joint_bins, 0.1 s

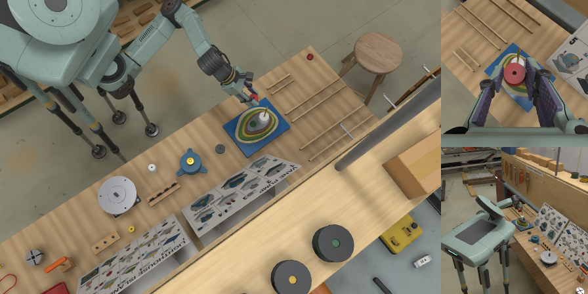R joints -73 108 61 110 95 87 -54, 758 127 235, 62 14 -77, 22 -98 0, 35. Torso joints 605. Base. Camera 880 -466 1412, -12 29 -95, 91 41 1

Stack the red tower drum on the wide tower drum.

129 128 129 126 129 127 129 55 128 128 128 128
